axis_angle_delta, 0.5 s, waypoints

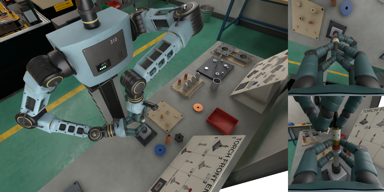R 356 -49 139, 53 85 0, 85 -53 0, 10, tips 19 -13 130, 19 13 131, -19 14 131, -19 -13 131. L 341 -52 203, 0 0 -100, 34 -94 0, 6, tips 18 10 130, 19 -12 130, -19 -5 130, -19 5 129. Base. Camera 621 -243 782, -47 39 -79, 70 72 -6

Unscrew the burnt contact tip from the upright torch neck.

right position: 0.0 -0.1 0.0; rotation: -0.19 0.92 -0.34 0.2; gripper: 0.0; thumb: 0.0 2.7 -1.6; index: 0.0 -4.0 -3.0; middle: 0.0 -4.0 -2.9; ring: 0.0 4.0 -3.0
left position: 1.9 -1.1 0.2; rotation: 0.00 0.00 1.00 78.7; gripper: 0.0; thumb: 0.0 -2.7 -1.7; index: 0.0 3.9 -2.9; middle: 0.0 3.5 -3.1; ring: 0.0 -3.5 -3.0
base: 0.0 0.0 0.0
